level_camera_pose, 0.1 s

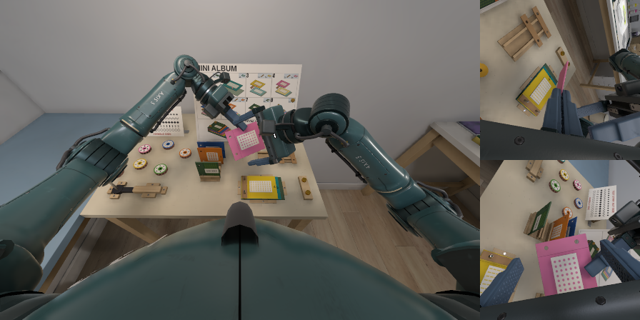R 16 302 317, -69 64 35, -35 -71 61, 108. L 6 306 390, 71 63 -31, 35 -70 -62, 1. Base. Head 0 50. Camera 1294, 0 77 64, 100 0 0
R504575329431564535465429561108 L501577348571563469535430438001 B500500500 E500500

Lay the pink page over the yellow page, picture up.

L502576347572562469535429439000 E501500
